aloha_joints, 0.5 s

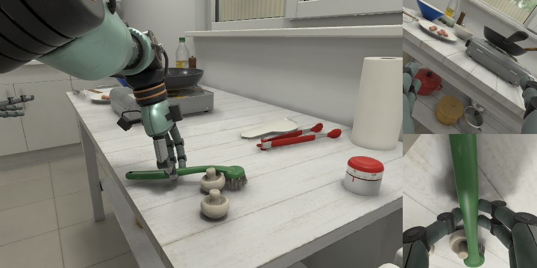R joints -35 30 121 10 -82 8, 257 -380 833, 8 -22 -97, 99 15 5, 16, tips 0 -17 145, 12 16 146, -12 16 146. L joints -11 17 72 139 -40 -15, 510 256 875, 88 -47 -7, -39 -81 44, 126, tips 0 75 145, 12 -74 147, -12 -74 147. Torso joints 823. Camera -236 -578 1093, 91 26 -33, 27 -96 -1
[-0.195, 0.290, 1.263, 2.434, -0.696, -0.257, 1.00, 0.000, 0.075, 0.145, 0.012, -0.074, 0.147, -0.012, -0.074, 0.147, -0.611, 0.517, 2.114, 0.183, -1.429, 0.143, 0.12, 0.000, -0.017, 0.145, 0.012, 0.016, 0.146, -0.012, 0.016, 0.146, 0.823]

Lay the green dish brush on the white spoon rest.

[-0.195, 0.290, 1.263, 2.434, -0.696, -0.257, 1.00, 0.000, 0.075, 0.145, 0.012, -0.074, 0.147, -0.012, -0.074, 0.147, -0.552, 0.601, 2.156, 0.265, -1.514, 0.181, 0.01, 0.000, 0.004, 0.135, 0.012, 0.000, 0.140, -0.012, 0.000, 0.139, 0.823]
